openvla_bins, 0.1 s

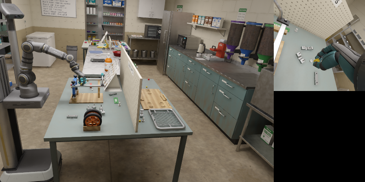R -455 -65 1624, -8 92 38, 89 24 -40, 9, tips 13 28 104, 18 49 105, 4 50 105. Base. Camera 831, 8 -92 -38

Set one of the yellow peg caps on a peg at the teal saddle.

124 122 141 129 107 119 0 128 128 128 128 128 128 128 128 128 128 128 128
